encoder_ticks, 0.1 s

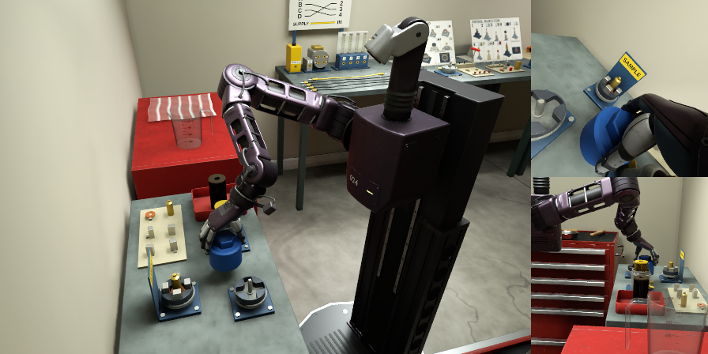R joints 115 27 -125 123 57 -67 111, 477 -55 93, 0 0 -100, 100 -9 0, 75, tips 13 -5 105, 18 82 106, 3 82 105, -10 78 102, -24 78 90. Torso joints 644. Base. Camera 689 590 703, -38 -76 -53, -90 45 0
3359,2356,622,3446,2696,1286,3312,75,13,-5,105,18,82,106,3,82,105,-10,78,102,-24,78,90,644,0,0,2048

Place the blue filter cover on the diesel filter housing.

3454,2392,650,3449,2805,1331,3171,60,15,39,103,16,59,107,4,66,104,-10,71,102,-24,78,91,643,0,0,2048
